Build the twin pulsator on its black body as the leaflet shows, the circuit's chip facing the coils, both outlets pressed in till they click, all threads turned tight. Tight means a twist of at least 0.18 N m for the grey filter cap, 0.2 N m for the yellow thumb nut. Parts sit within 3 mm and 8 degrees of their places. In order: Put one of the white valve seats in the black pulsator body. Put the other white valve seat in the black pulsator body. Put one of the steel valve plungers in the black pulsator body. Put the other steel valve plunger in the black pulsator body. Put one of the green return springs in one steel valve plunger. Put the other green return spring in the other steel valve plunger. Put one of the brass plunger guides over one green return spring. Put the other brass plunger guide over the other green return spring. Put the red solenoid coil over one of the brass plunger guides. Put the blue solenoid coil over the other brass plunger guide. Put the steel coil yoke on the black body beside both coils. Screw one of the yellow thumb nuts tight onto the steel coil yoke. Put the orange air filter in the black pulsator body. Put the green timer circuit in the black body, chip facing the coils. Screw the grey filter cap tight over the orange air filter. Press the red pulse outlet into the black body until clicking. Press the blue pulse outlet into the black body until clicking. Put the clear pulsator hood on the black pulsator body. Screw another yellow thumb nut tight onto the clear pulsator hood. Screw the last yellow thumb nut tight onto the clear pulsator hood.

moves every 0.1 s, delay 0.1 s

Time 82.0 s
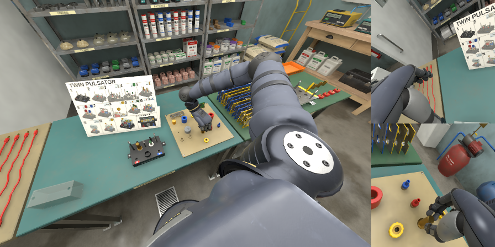C551 R525640357502600499582498443010t515534624i524560625m506558625r490540564l479539558e565551351 L367564291500600500563500423096t515512623i521394624m504394625r487393622l472396602e373560205 E461551

R498481498r500500497l501501498
R491472493l500500498
R479470484r500500497l500500498
R468472477l500500498e480487505
R461476473r500501497l500501498
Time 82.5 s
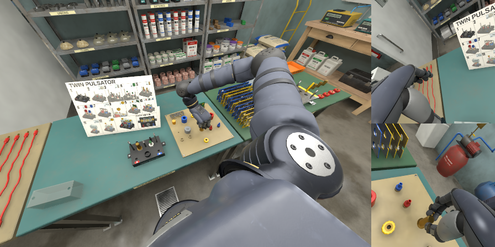C551 R519628353501600500582499443010t515534624i524560625m507558625r490540560l479539554e562546352 L367564291500600500563500423096t515512623i521394624m504394625r487393622l472396602e372560205 E461551

R460479472
R460479474
R459479477r500501498l500501498
R457479480
R455479483e459490500
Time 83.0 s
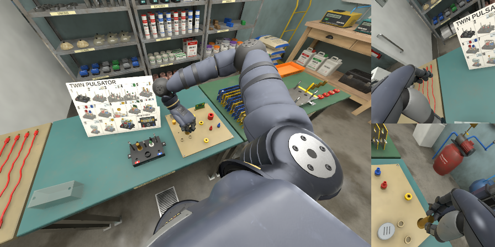C551 R498617339502600500582498443010t515534624i524560625m507558625r490541557l478541552e544542354 L367565291500600500563500423096t515512623i521394624m504394625r487393622l472396602e372560205 E461551

R453479487r500502499e457488497
R452479491
R452480494
R452486497
R451497498
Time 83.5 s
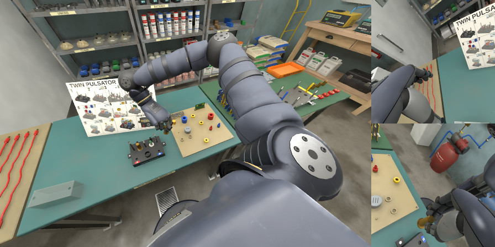C551 R475607333502600499582498443010t515534624i524560625m507558625r490543556l478541551e525538352 L367565291500600500563500423096t515512623i521394624m504394625r487393622l472396602e373560205 E461551

R457513498
R469532499
R482542500
R493542501
R499530501
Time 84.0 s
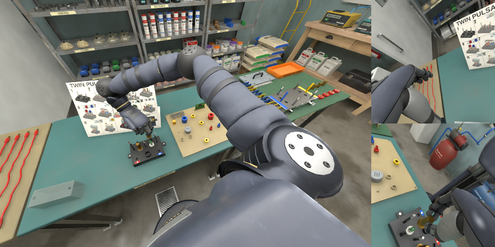C551 R455619332502600499582498443010t515534624i524560625m507558625r490543556l478541551e504549345 L367565291500600500563500423096t515512623i521394624m504394625r487393622l472396602e373560205 E461551

R501514500
hold
hold
hold
R500502499501500500500
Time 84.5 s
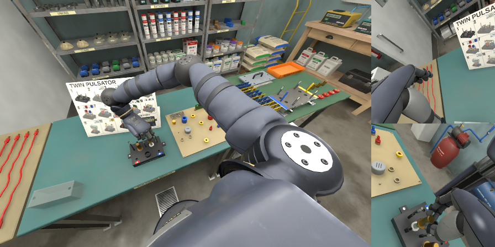C551 R455625332502600499582498443010t515534624i524560625m507558625r490543556l478541551e504551345 L367565291500600500563500423096t515512623i521394624m504394625r487393622l472396602e373560205 E461551

R499505498501500499500
R499507498
R500508500
R500510500
R500513500
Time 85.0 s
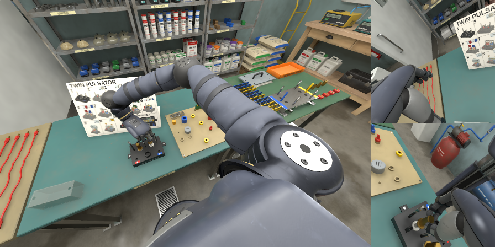C551 R455628332503600500582498443010t515534624i524560625m507558625r490543556l478541551e502553345 L367565291500600500563500423096t515512623i521394624m504394625r487393622l472396602e373560205 E461551

R500514500
R500513500
R500508500
hold
hold
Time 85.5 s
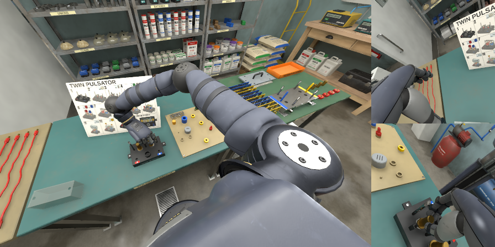C551 R455634332503600500582498443010t515534624i524560625m507558625r490543556l478541551e501556344 L367565291500600500563500423096t515512623i521394624m504394625r487393622l472396602e373560205 E461551

R501500500t501508498i499496499m499496498
Rt500503499i500499499m500499499
Rt500499500i500501500m500501500
Rt500498500i500502500m500502500
Rt500497500i500503500m500503500
